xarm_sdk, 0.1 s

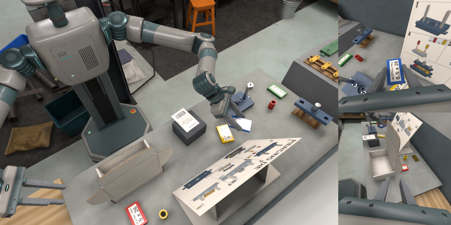R 692 -248 213, 25 62 -74, 93 -37 0, 36. L 754 474 112, 54 43 -73, 62 -78 0, 56. Base. Camera 1036 -3 905, -51 25 -82, 51 86 -5
right.set_servo_cartesian([691.9, -248.2, 212.6, -179.8, -42.0, 67.9])
right.set_gripper_position(237)
left.set_servo_cartesian([754.2, 474.4, 112.4, 180.0, -43.2, 38.4])
left.set_gripper_position(369)
base.move(0.0, 0.0, 0.0)

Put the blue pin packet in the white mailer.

right.set_servo_cartesian([691.8, -248.5, 212.7, -179.8, -42.0, 67.9])
left.set_servo_cartesian([730.4, 409.9, 125.2, 180.0, -43.2, 32.9])
left.set_gripper_position(313)
base.move(0.0, -0.1, 0.0)
